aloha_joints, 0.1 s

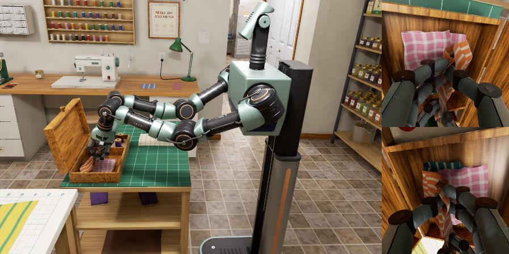R joints 54 -18 53 -8 -89 -163, 712 -43 943, 30 12 -95, -95 10 -29, 0, tips 0 -8 146, 12 5 148, -12 3 147. L joints 54 -18 55 -7 -91 -165, 711 51 951, 30 -12 -95, 95 9 29, 0, tips 0 7 146, 12 -4 147, -12 -4 148. Torso joints 700. Base. Camera 410 1192 1582, -7 -92 -40, -100 7 3
[0.949, -0.306, 0.954, -0.127, -1.593, -2.876, 0.00, 0.000, 0.007, 0.146, 0.012, -0.004, 0.147, -0.012, -0.004, 0.148, 0.948, -0.315, 0.923, -0.131, -1.558, -2.847, 0.00, 0.000, -0.008, 0.146, 0.012, 0.005, 0.148, -0.012, 0.003, 0.147, 0.700, 0.000, 0.000, 0.000]

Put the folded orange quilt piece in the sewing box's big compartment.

[0.949, -0.311, 0.931, -0.136, -1.622, -2.863, 0.00, 0.000, -0.009, 0.139, 0.012, 0.008, 0.142, -0.012, 0.010, 0.141, 0.951, -0.316, 0.900, -0.129, -1.592, -2.841, 0.00, 0.000, 0.009, 0.139, 0.012, -0.010, 0.142, -0.012, -0.008, 0.142, 0.700, 0.000, 0.000, 0.000]
